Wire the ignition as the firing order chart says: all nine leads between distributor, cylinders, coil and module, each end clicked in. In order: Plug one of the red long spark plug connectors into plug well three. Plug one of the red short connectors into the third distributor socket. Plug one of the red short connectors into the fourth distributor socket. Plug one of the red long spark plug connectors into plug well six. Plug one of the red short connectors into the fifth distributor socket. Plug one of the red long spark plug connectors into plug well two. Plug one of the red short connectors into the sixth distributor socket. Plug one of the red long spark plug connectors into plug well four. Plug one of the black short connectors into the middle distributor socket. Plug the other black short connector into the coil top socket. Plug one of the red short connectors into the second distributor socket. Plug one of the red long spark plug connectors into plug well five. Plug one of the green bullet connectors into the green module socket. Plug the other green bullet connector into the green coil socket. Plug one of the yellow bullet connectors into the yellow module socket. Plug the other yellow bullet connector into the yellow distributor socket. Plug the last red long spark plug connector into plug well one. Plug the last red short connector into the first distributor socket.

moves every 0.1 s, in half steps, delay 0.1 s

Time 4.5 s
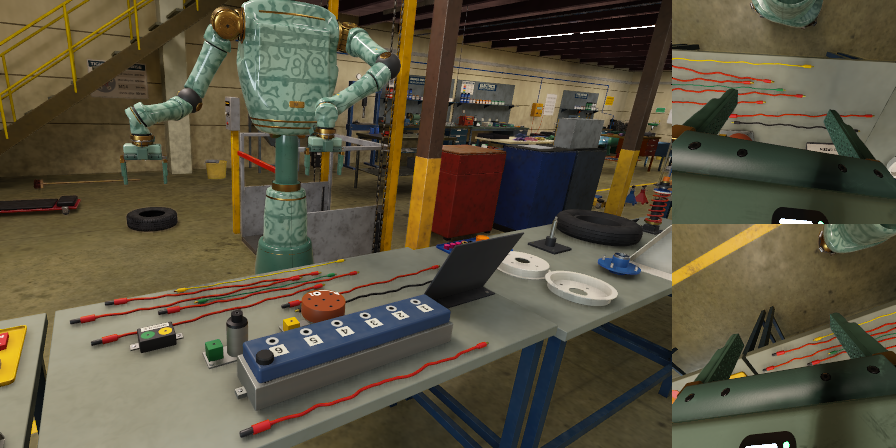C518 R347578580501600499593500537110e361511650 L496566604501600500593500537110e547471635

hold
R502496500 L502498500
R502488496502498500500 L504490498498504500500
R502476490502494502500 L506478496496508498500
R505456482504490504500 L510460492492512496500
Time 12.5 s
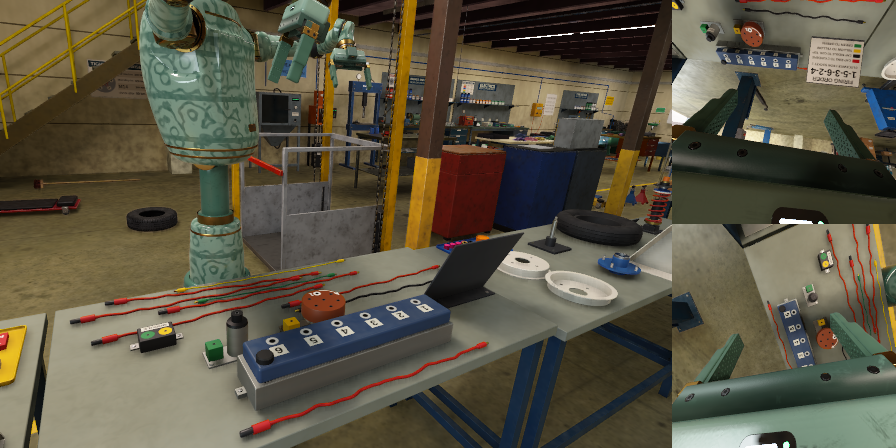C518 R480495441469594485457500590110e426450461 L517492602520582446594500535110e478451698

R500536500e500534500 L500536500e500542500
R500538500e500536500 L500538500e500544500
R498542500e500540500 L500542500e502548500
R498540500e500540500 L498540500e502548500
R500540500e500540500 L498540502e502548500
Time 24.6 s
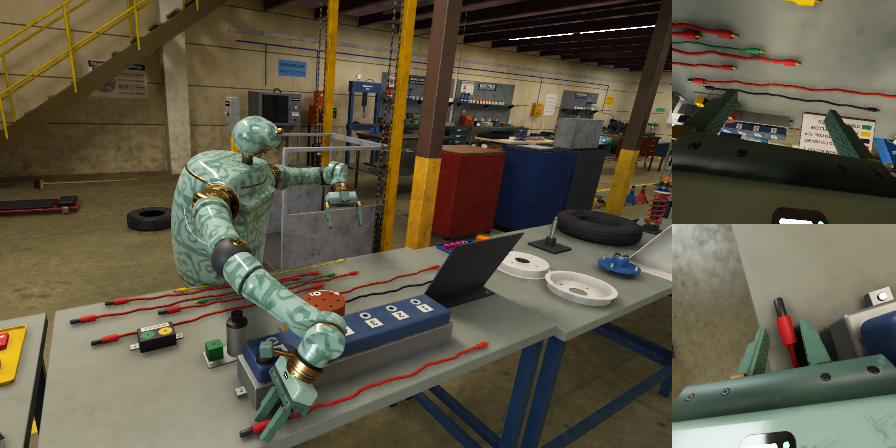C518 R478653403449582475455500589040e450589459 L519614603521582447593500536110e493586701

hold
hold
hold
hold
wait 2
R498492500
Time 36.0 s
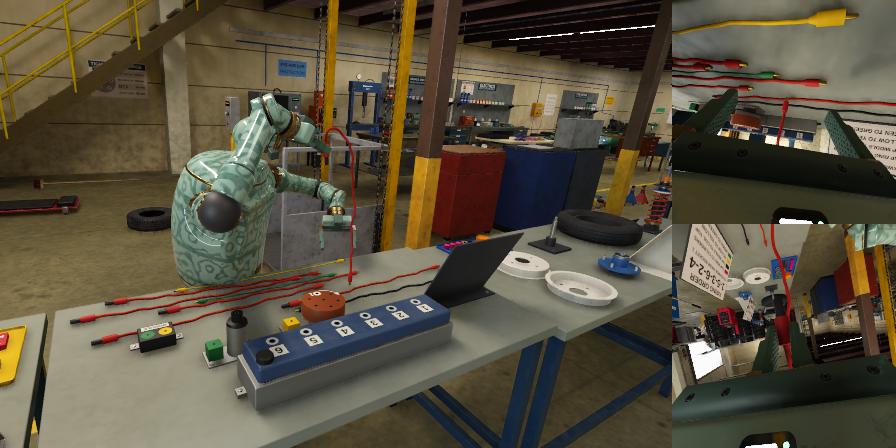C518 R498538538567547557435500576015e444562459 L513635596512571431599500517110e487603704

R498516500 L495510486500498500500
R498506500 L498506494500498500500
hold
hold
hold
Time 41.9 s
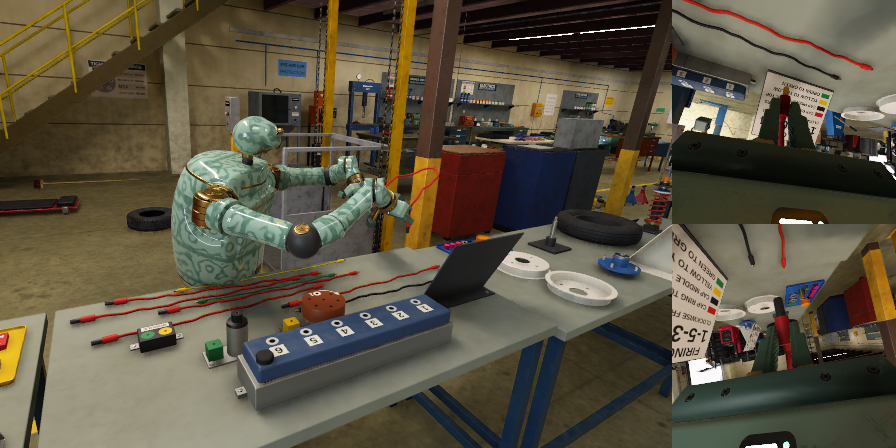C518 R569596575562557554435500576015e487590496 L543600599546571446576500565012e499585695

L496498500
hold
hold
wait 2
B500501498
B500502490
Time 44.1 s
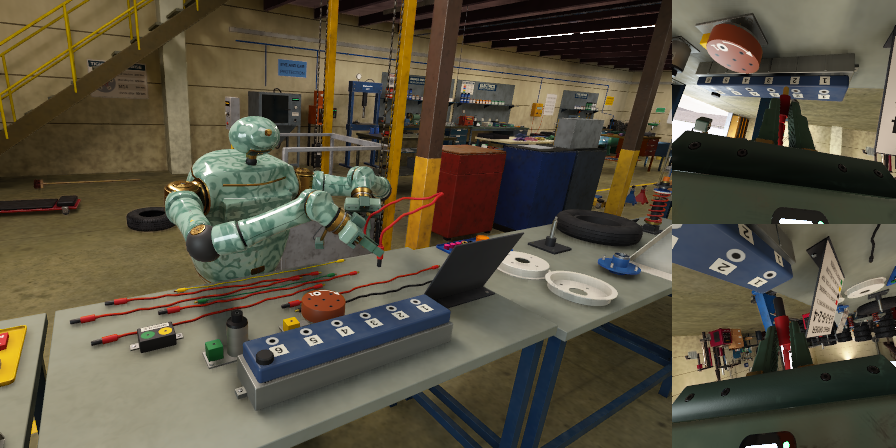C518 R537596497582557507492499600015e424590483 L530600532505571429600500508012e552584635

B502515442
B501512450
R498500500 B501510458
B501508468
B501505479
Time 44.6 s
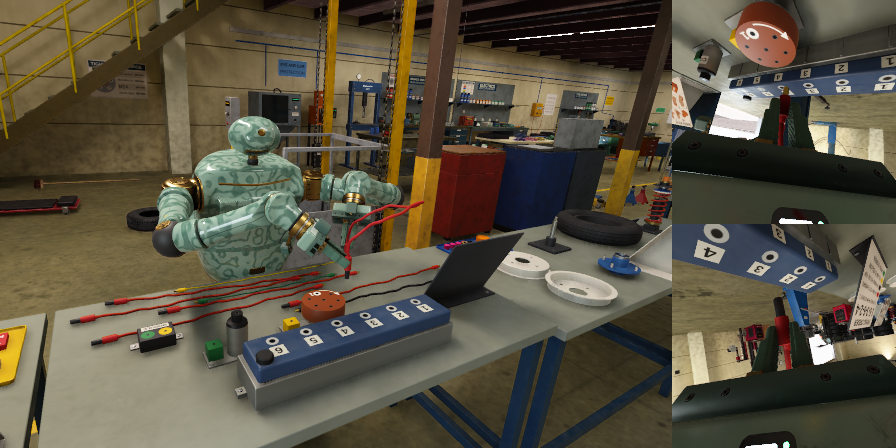C518 R516596478582557489513499599015e403590487 L517600514490570429599501487012e560585610

B500503490
hold
hold
hold
hold
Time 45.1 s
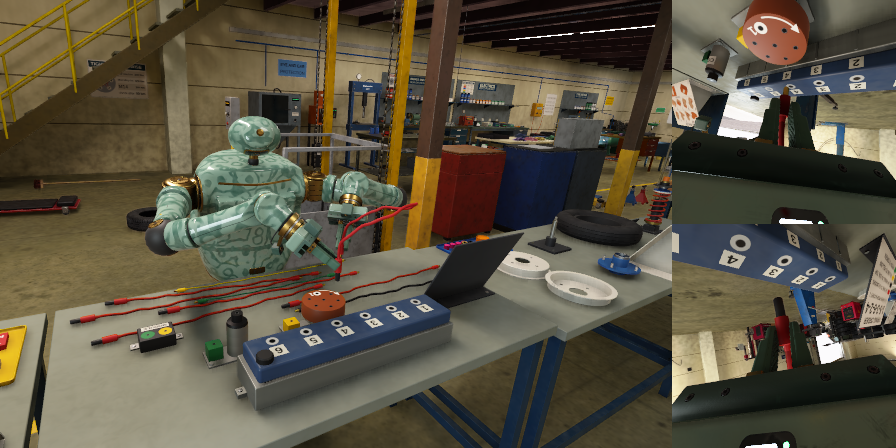C518 R512596475581557486517499598015e399590489 L514600511487570430598501483012e561585605

hold
hold
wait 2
R506502506 L502502504
R516506509500498500500 L506508504500498500500
R530516509 L508520498
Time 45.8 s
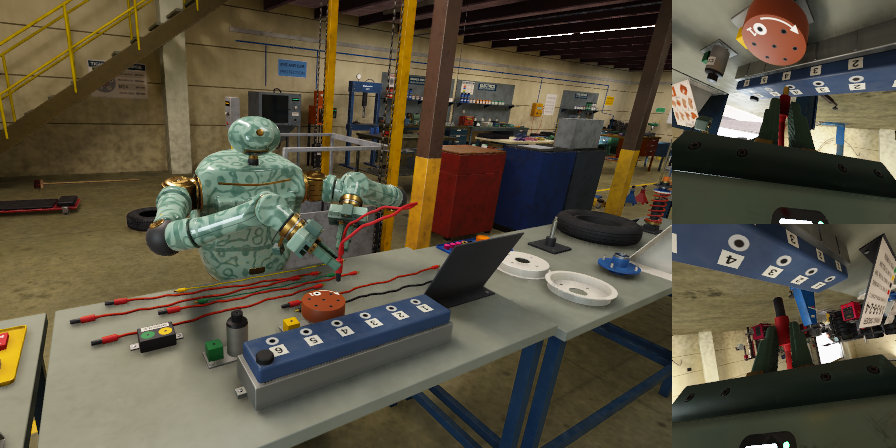C518 R513597475581557486517499599015e400590489 L514601511487570430599501483012e561585605

R540528506500498500500 L506534488500498500500
R550542502498498500500 L499548472
R554552498 L494558460500498498500
R552556494 L494562458
R544552494500500500500 L492558462
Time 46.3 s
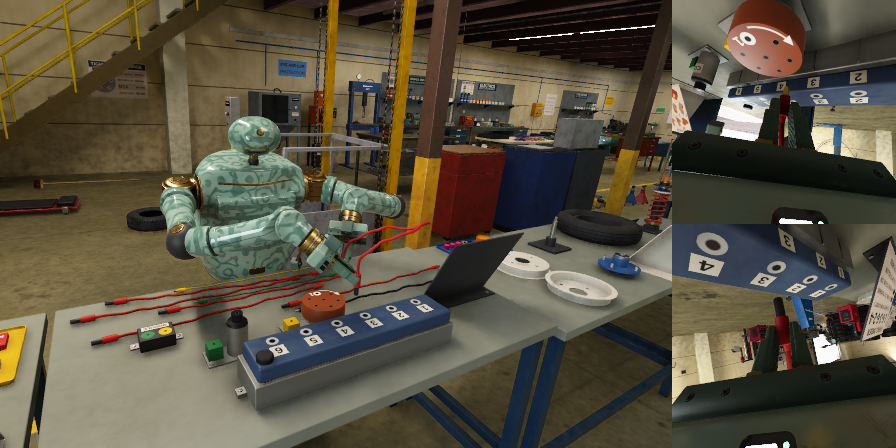C518 R526607476581557488515500599015e410594493 L515613504489571430599500485012e559591602

R530544497 L495548472
R518532497 L495534484
R508520500 L498520494
R502512500 L498512500
hold
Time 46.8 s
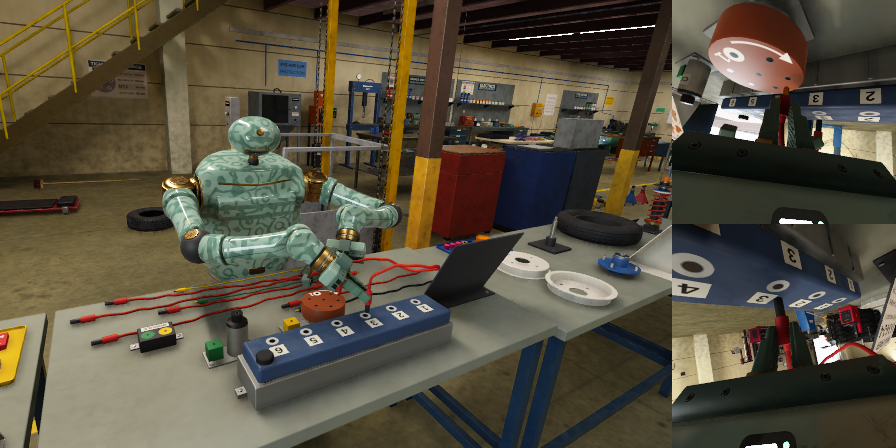C518 R532617475581557488515500599015e418598497 L514623499489570430599500485012e557598598

hold
L500498500
hold
hold
hold
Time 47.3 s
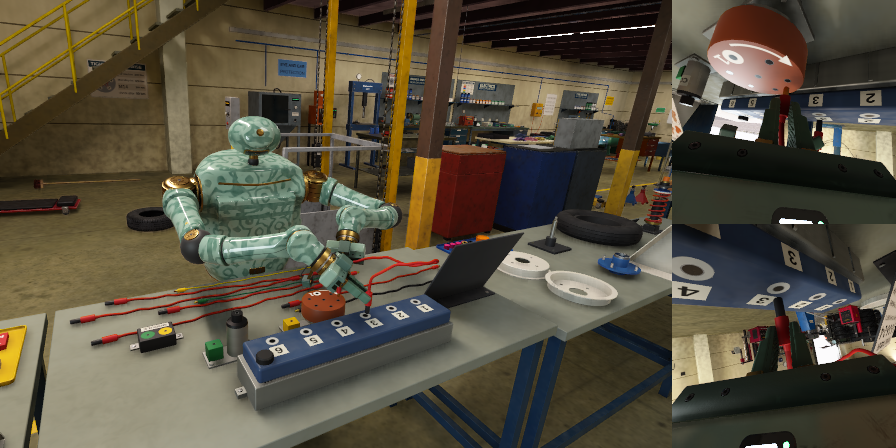C518 R532617474581557488515500599015e418599497 L514624498489570430599500485012e557599598

hold
hold
R496500506 L498500498502500498500
R492502510 L498502496504500496500
R494504506 L498504498504500496500
R496504502 L498506500
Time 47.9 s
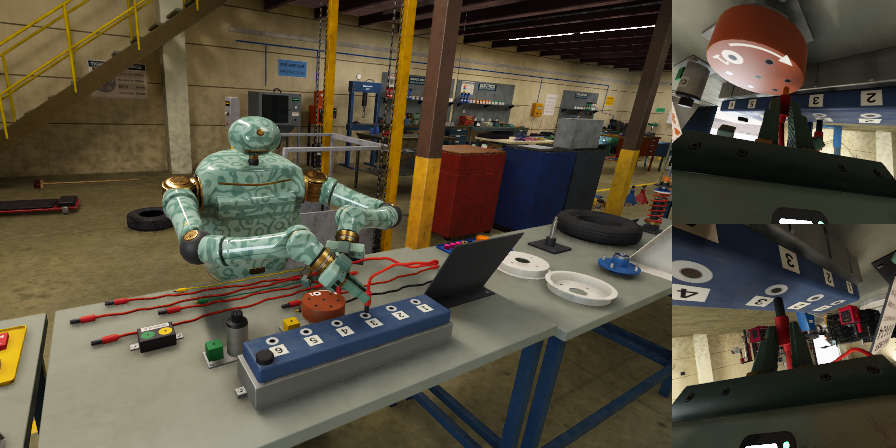C518 R531617476581557488515500599015e417599497 L514624498490572431599499485012e556598597

R500508502 L500508502
R500510500 L500510502
R500514500 L500514500
R498516502 L500514500
L498510502
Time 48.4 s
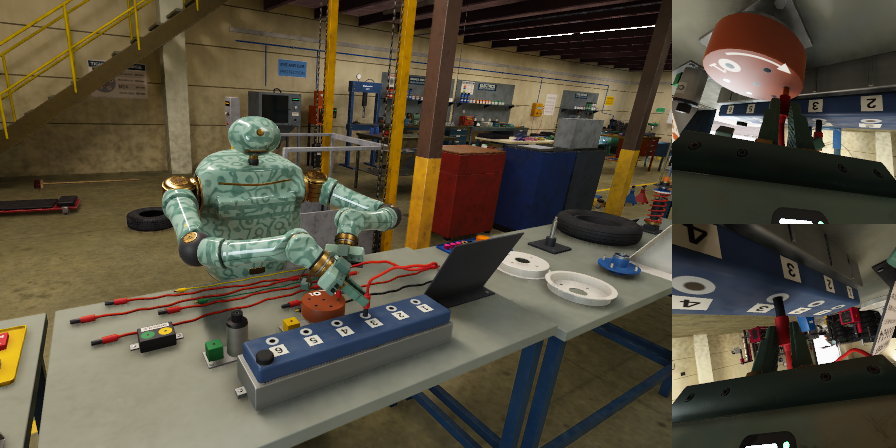C518 R531620476581557488515500599015e416601497 L514627498491572431599498485012e556600596

hold
hold
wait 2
R500510502500500502500 L500508500
R500522502 L500514500502500500500
R500528502500500504500 L500520498504500500500
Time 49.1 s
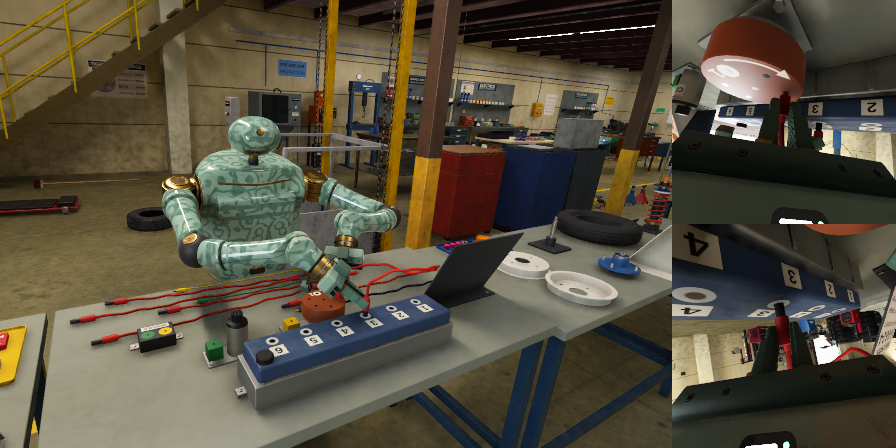C518 R531622476581557487516500599015e416602497 L514629498491572431599498485012e556600597

R500536500 L500524498506500500500
R500532500502498506500 L500522498506500500500
R502538500502500510500 L500526498506500500500
R502544500504500512500 L500530496508500500500
R502550500504498512500 L500534496
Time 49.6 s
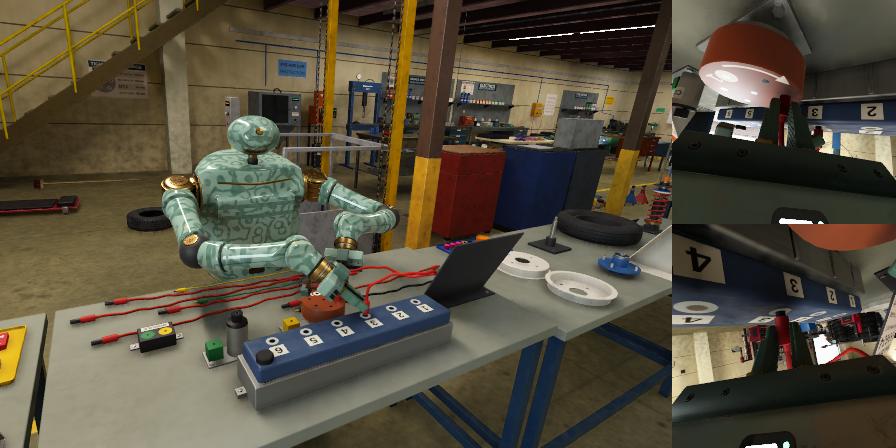C518 R531624476581556486516501599015e417603498 L514630498491572431599498485012e555601596

R502552500 L500536496
hold
R502530502502500508500 L500528498506502500500
R500518502502500504500 L500518498504502500500
R500516502 L500516498
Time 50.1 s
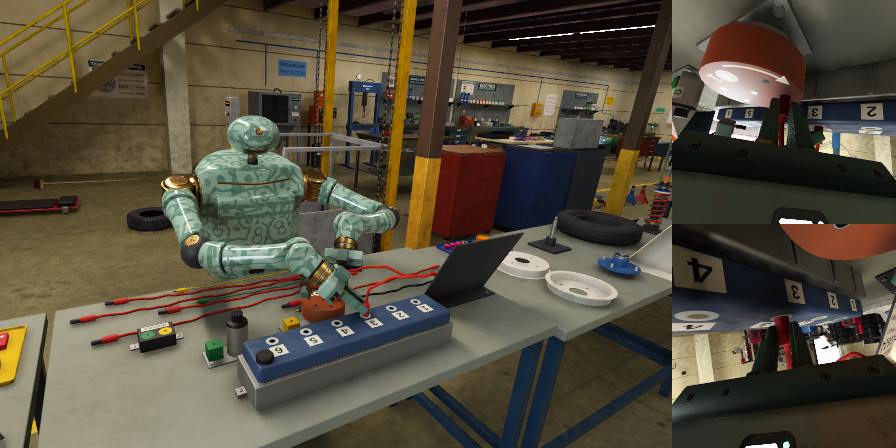C518 R531626476581557486516501599015e417604499 L514630498491572431599498485012e555601597

hold
L500514498
hold
R500514502
R498506502502498504500 L500504500502500500500
R498496502502498502500 L500496500500500500500
L500494500
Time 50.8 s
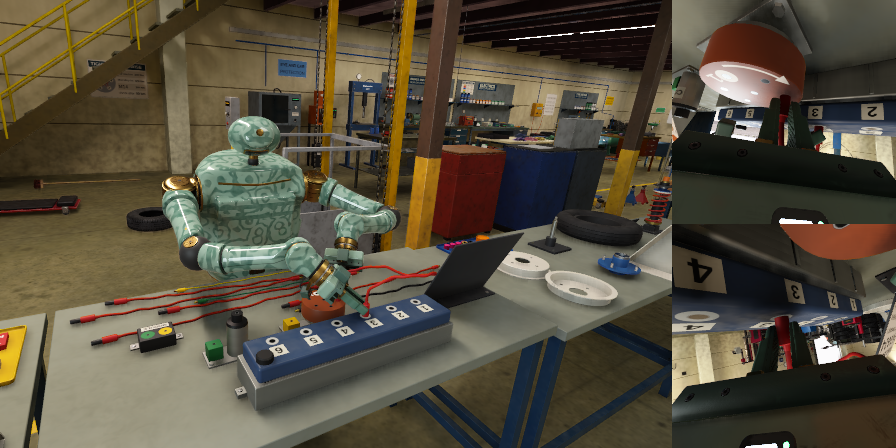C518 R531626476581557487516500599015e416604498 L514630498491572431599498485012e555601597

R498494502500500500500
hold
hold
R498494502500500500513 L500494500498500500513
hold
hold
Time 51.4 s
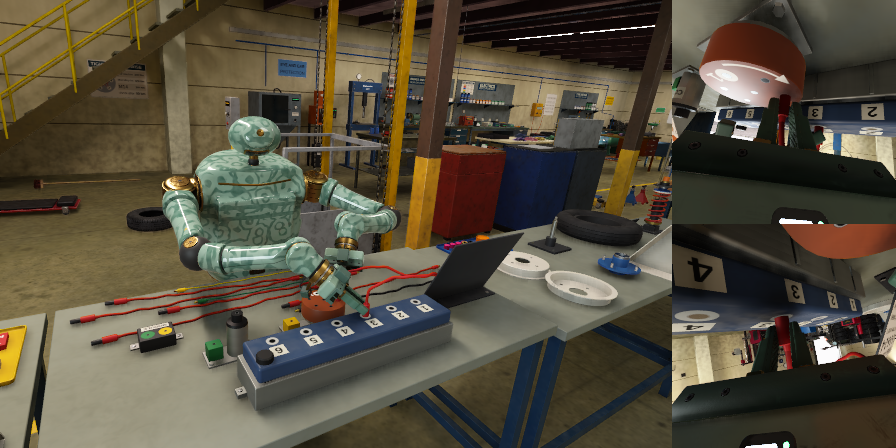C518 R531625476581557488515500599024e416604498 L514629498490572432599499485025e556601597

R498504500
hold
hold
R498500502
R494498502 L500496506
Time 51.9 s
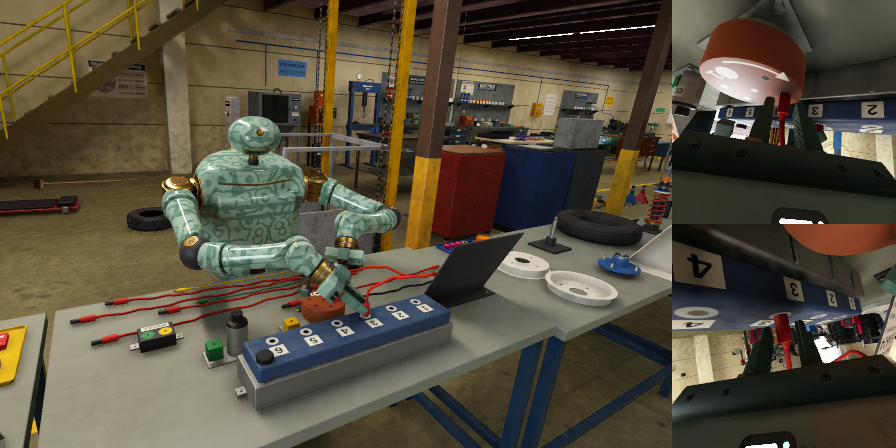C518 R531625476581557487515500599028e416603498 L514629498490572431599498485025e556601597

R488492502 L500490510
R476480505 L503476522
R462468508e459488478 L505462534
R444454508 L506446546
R432448511 L506438556
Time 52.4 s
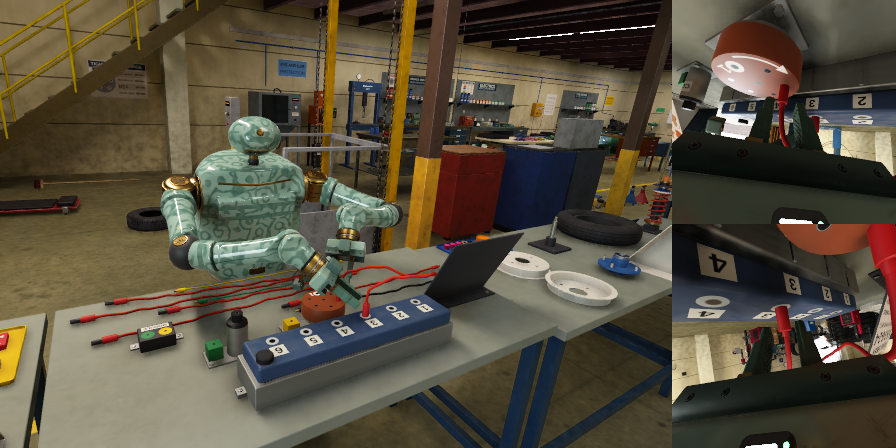C518 R524620477581557487516500599028e411602495 L515623503490572431599499485025e558598600

R424452509500496506500 L502444556504502500500
R418464505502492512500 L500456552508504498500
R414484499503488520500 L496480542512506498500
R410500496503486526500 L491498536514508497500
R408510496503484532500 L489510532516508497500
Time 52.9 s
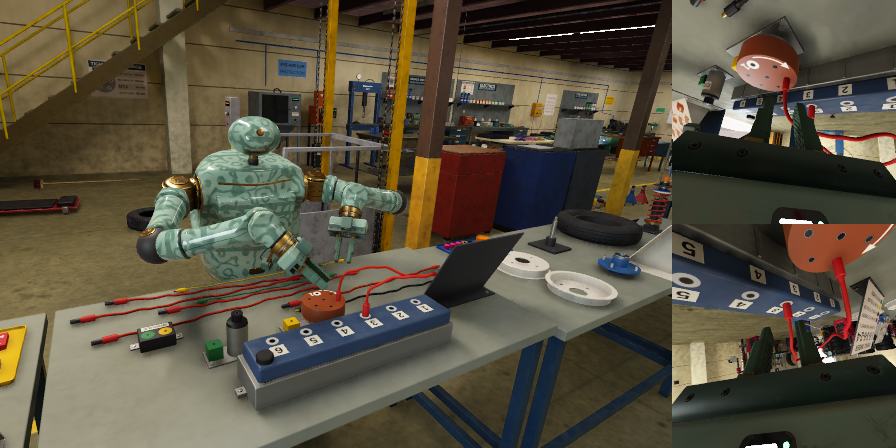C518 R503611478575566492510501600028e394596488 L515612517489576436598498481025e561589609

R406514494503482534500 L487516531518508497500
R406516494501480534500 L485518529518508497500
R406518492499482534500 L485516529518510495500
R408516492499482534500 L487516529518510495500
R408516494499482534500 L487516529516508495500
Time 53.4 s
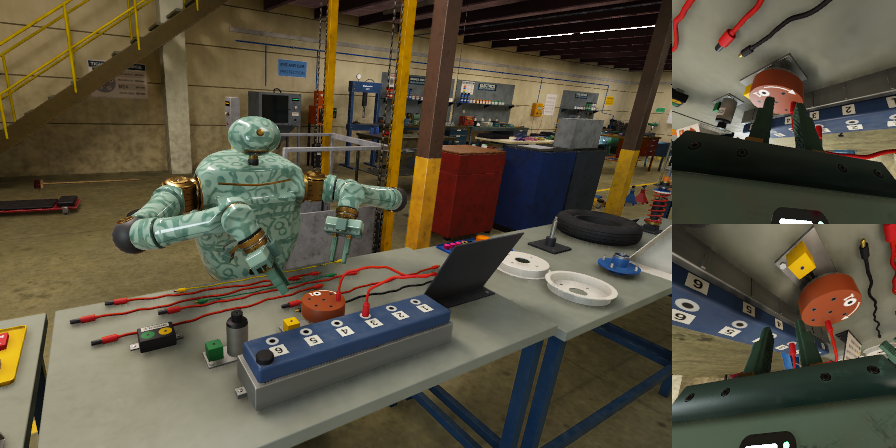C518 R477615476553585503493501600028e381589486 L512616525487586450596499473025e561586608

R408516494497482534500 L487516529516508495500
R406516492495482534500 L487516531518510495500
R406516492493482534500 L487516529518510495500
R408516492493482534500 L487516529518508493500
R412516492493482532500 L487516529518510493500
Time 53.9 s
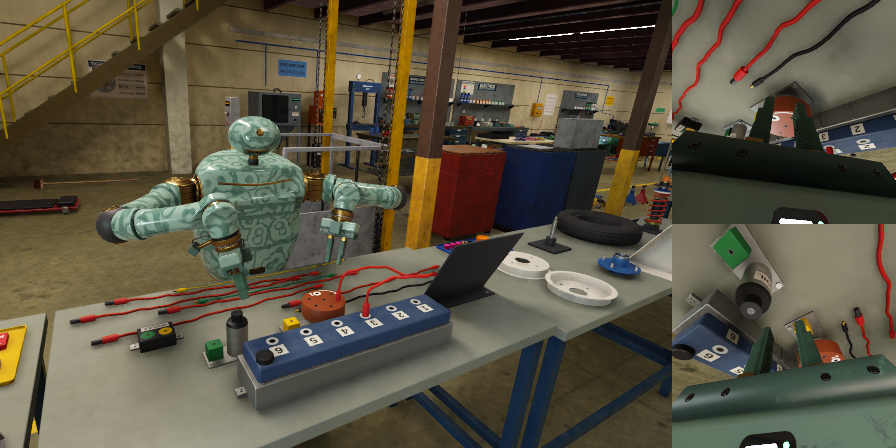C518 R452620474524597505477501597028e371583486 L508621532488593465594499465025e561584606

R414514493493482530500 L487514527520512491500
R418514493491484530500 L489514526524512489500
R420512493491486528500 L491512524527514487500
R424512495491486526500 L491512524527516487500
R426512493489486526500 L489512522529516485500
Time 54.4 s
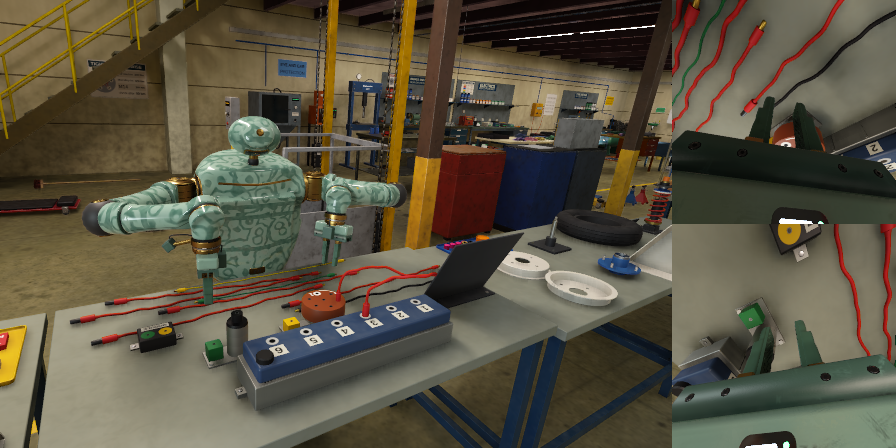C518 R430624471497600498462500593028e362579488 L505625539494599487589499454025e559580599

R426514493489486526500 L489512522529516483500
R426512493489486524500 L489510522527518483500
R426512495489486524500 L489510522527518483500
R426512495487486525500 L489512522527516481500
R428512495487486523500 L489512522525516479500
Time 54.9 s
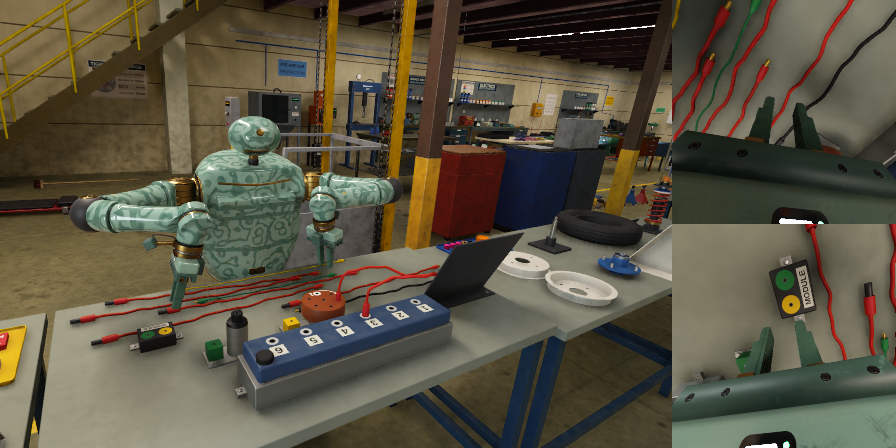C518 R410627470476596486450500587028e353578491 L502628545510599513580500440025e553573586

R428512495485486523500 L491510522525516479500
R428512495485486523500 L489510522523516479500
R428512495485486523500 L489512522523518477500
R426512495485486523500 L489512522523518477500
R426512495485486523500 L489512522523516477500
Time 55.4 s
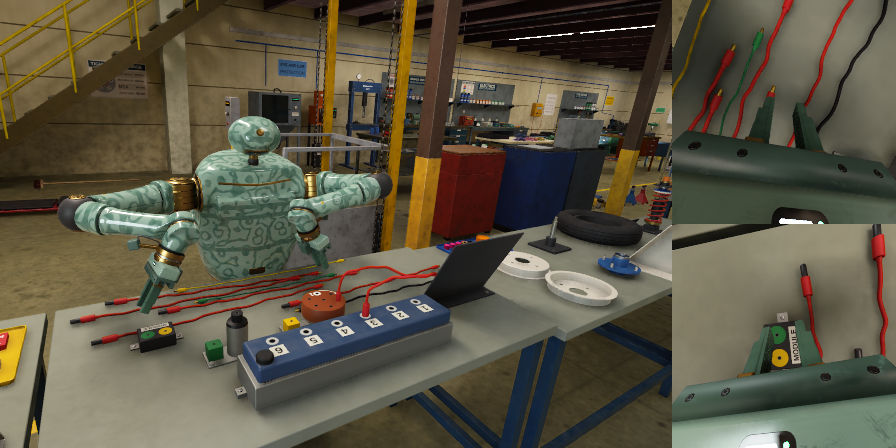C518 R390631468460586468438501579028e342580496 L500632551533589532569500428025e542566573

R430514497483486521500 L489512520521516475500
R434518497483488519500 L489514520519516477500e444500456
R444522496487490515500 L491520516515512481500
R458524498490492512500 L492526512509508486500
R474524499492494508500 L496526508506506492500
